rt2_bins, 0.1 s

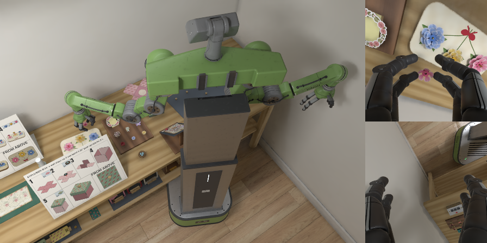R 79 -608 273, 0 0 -100, 0 100 0, 126, tips 18 -74 147, 18 74 147, -18 74 147, -18 -74 147. L 206 648 95, 0 -1 -100, -73 68 -1, 28, tips 18 22 146, 18 -22 146, -18 -22 147, -18 22 147. Base. Camera -792 218 1602, 54 -7 -84, -12 -99 0

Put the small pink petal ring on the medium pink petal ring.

0 128 128 128 128 128 128 0 128 128 128 128 128 128 128 128 128 128 128 128 115 142 127 128 128 133 198 128 128 128 128 128 128 128 128 128 128 128 128 128 128 128
